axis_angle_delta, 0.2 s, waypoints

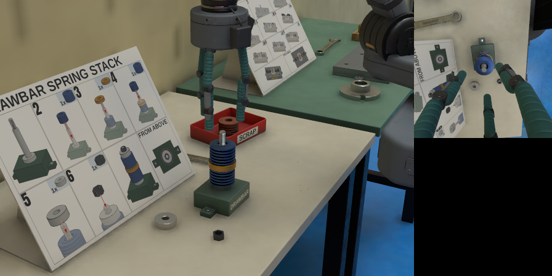R 445 210 191, 0 1 -100, -81 -59 0, 68. Camera -71 1151 631, 45 -79 -41, -87 -50 0

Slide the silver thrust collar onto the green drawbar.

position: 1.6 3.7 0.1; rotation: -0.66 0.30 0.69 0.3
